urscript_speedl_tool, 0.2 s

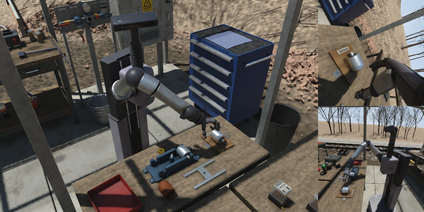R 227 891 971, 27 94 -21, 83 -11 55, 69, tips 12 -1 105, 20 80 105, 6 80 106, -9 34 55. Base. Camera 1870, -3 59 81, 100 4 0

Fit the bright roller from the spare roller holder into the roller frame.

speedl(in_tool([0.059, 0.166, 0.031, -0.06, 0.01, 0.02]), a=5)
rq_move(36)
set_thumb([0.000, 0.000, 0.000])
set_index([0.000, 0.000, 0.000])
set_middle([0.000, 0.000, 0.000])
set_ring([0.000, 0.000, 0.000])
set_base([0.000, 0.000, 0.00])
